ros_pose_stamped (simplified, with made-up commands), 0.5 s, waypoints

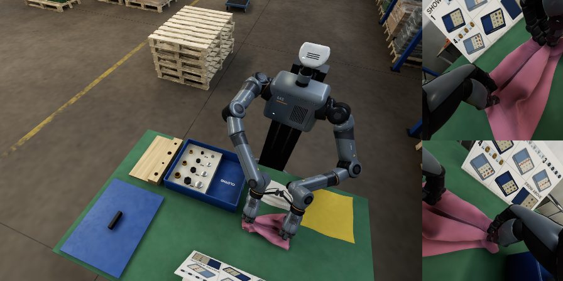R 644 50 880, 0 0 -100, 100 8 0, 0, tips 17 43 124, 25 58 124, 6 53 126, -13 49 121. L 611 213 857, 1 0 -100, -99 -11 -1, 13, tips 17 -36 124, 25 -67 125, 6 -64 125, -13 -47 121. Base. Camera 1149 80 1985, -58 -31 -76, -51 86 3
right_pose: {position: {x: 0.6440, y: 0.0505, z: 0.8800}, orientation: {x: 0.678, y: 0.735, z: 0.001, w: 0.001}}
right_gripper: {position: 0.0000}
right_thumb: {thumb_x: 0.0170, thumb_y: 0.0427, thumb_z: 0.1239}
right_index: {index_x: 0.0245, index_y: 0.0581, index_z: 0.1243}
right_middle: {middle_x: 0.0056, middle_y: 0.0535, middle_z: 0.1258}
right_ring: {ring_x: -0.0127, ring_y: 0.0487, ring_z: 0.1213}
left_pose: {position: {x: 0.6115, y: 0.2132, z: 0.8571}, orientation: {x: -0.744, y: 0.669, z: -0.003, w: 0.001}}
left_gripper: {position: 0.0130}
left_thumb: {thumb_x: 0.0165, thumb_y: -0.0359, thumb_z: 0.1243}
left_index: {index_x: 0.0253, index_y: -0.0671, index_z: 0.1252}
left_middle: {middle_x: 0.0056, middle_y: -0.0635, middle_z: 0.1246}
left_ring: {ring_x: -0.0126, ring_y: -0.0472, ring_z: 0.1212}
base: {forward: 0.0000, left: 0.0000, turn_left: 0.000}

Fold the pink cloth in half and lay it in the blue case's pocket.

right_pose: {position: {x: 0.6447, y: 0.0508, z: 0.8794}, orientation: {x: 0.678, y: 0.735, z: 0.001, w: 0.001}}
right_gripper: {position: 0.0004}
right_thumb: {thumb_x: 0.0178, thumb_y: 0.0545, thumb_z: 0.1197}
right_index: {index_x: 0.0238, index_y: 0.0540, index_z: 0.1230}
right_middle: {middle_x: 0.0056, middle_y: 0.0476, middle_z: 0.1231}
right_ring: {ring_x: -0.0130, ring_y: 0.0486, ring_z: 0.1213}
left_pose: {position: {x: 0.6111, y: 0.2139, z: 0.8530}, orientation: {x: -0.743, y: 0.669, z: 0.000, w: 0.000}}
left_gripper: {position: 0.0000}
left_thumb: {thumb_x: 0.0165, thumb_y: -0.0450, thumb_z: 0.1234}
left_index: {index_x: 0.0252, index_y: -0.0634, index_z: 0.1248}
left_middle: {middle_x: 0.0056, middle_y: -0.0624, middle_z: 0.1245}
left_ring: {ring_x: -0.0133, ring_y: -0.0521, ring_z: 0.1212}
